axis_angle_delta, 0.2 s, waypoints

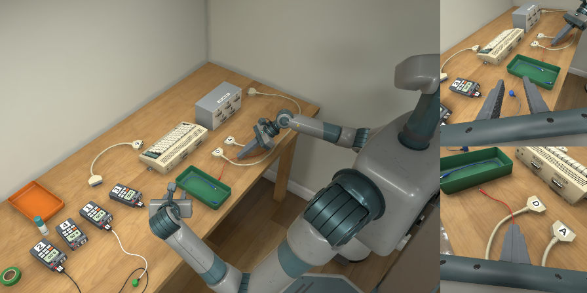R 677 -68 25, 34 63 -70, 88 -48 0, 0. L 570 344 191, 62 -54 -58, -66 -75 0, 41. Base. Camera -106 735 1181, 54 -47 -70, -66 -75 0

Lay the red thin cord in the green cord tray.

right position: -0.2 1.0 5.1; rotation: -0.41 0.86 0.31 0.4
left position: -0.1 0.1 0.0; rotation: 0.64 -0.02 -0.77 0.2
base: 0.0 0.0 0.0
